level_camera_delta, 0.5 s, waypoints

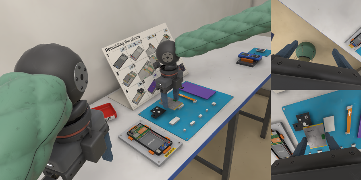R 80 507 728, 0 100 0, 73 0 69, 58. L -123 326 248, 0 100 0, 41 0 91, 110. Camera 569, -7 51 86, 99 13 0

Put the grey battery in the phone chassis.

R434501380500500500497 L500500501
